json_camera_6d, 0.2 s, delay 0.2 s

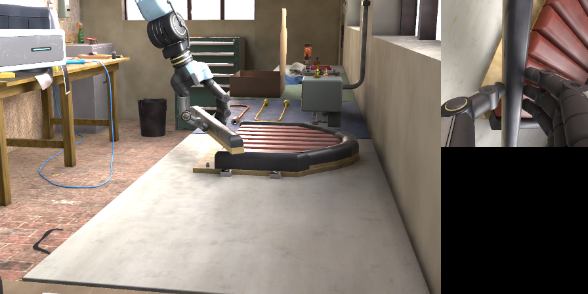R -26 -75 1614, 42 85 31, 87 -48 13, 26, tips 0 -26 175, 30 24 178, 0 24 177, -30 23 178. Camera 394, 0 -98 -22
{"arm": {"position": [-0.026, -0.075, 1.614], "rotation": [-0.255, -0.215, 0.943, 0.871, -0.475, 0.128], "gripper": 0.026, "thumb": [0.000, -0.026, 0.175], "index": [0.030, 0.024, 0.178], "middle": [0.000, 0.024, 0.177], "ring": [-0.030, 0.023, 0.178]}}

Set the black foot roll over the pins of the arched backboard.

{"arm": {"position": [-0.023, -0.085, 1.668], "rotation": [0.045, -0.218, 0.975, 0.895, -0.425, -0.136], "gripper": 0.012, "thumb": [0.000, 0.002, 0.163], "index": [0.030, 0.008, 0.173], "middle": [0.000, 0.009, 0.173], "ring": [-0.030, 0.008, 0.173]}}
